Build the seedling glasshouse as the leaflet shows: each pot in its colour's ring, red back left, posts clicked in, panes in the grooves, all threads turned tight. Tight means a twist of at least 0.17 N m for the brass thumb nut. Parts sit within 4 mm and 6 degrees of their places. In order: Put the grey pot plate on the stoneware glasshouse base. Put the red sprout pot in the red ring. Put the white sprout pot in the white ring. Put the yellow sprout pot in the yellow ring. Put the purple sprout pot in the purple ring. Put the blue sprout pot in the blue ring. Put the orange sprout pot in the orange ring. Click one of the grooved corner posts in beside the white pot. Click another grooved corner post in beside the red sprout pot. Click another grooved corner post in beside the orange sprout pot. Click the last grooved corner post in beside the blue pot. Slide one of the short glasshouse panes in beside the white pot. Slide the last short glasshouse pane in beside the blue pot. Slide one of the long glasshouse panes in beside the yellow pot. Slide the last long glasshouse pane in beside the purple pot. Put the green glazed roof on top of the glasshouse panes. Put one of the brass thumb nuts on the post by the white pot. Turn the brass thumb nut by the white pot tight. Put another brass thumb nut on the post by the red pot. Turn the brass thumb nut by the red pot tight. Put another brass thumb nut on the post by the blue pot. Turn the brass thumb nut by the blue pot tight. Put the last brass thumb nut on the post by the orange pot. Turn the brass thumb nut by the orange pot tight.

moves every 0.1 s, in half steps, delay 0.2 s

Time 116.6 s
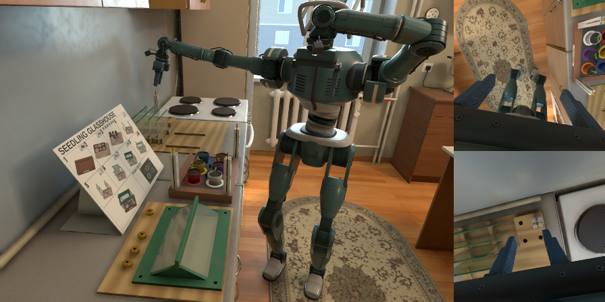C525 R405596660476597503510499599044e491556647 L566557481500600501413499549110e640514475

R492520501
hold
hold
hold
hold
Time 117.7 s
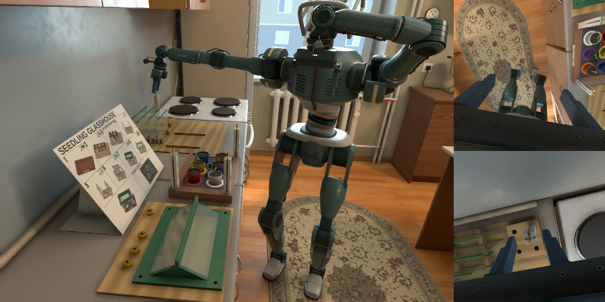C525 R403607662475597504509498600044e490558645 L566557481500600501413499549110e640514475

R500538498
R500518498
hold
hold
R500498502500498500460
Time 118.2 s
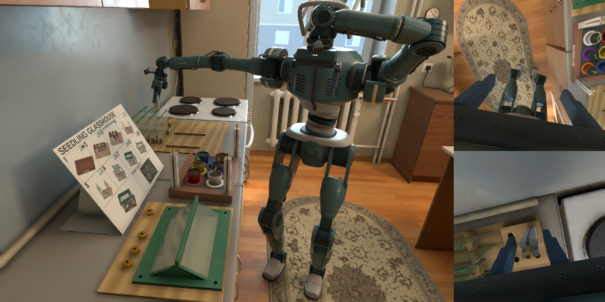C525 R402618661475597504509498600044e490559645 L566557481500600501413499549110e640514475

R500500502500498500460
R500500500500500500460
hold
hold
hold
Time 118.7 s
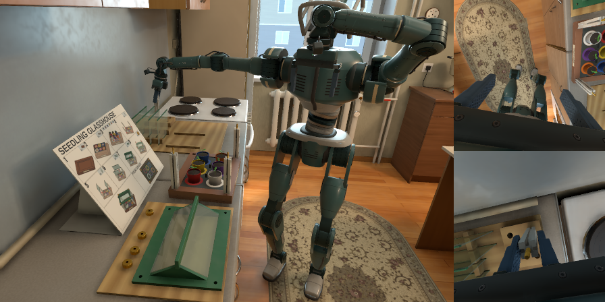C525 R402618661475597504509499600022e490559645 L566557481500600501413499549110e640514475

hold
hold
R500484500e498504500
R500468500
R502452500
R503438495
